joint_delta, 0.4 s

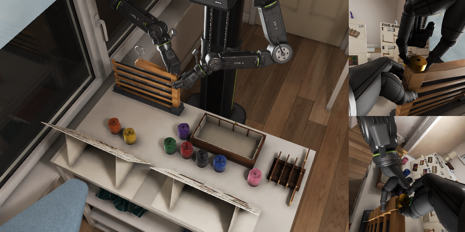R joints 89 38 -115 121 49 -36 43, 416 -19 274, 0 1 -100, 49 87 1, 10, tips 8 24 105, 13 55 105, 5 38 58, -8 35 53, -18 33 48. L joints 15 35 -56 115 12 -36 87, 417 -17 209, 0 -77 -64, -100 0 0, 23, tips 13 -19 105, 20 -54 106, 6 -55 105, -9 -36 47, -18 -35 43. Torso joints 939. Base. Camera 1435 551 1463, -53 -30 -79, -46 89 -4

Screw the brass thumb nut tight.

R499500501501499498503507t498497500i505506500m500500499l500500500 L501500500500501500500485t503481495i499510497m500506498r500501500l500500500 B500500500
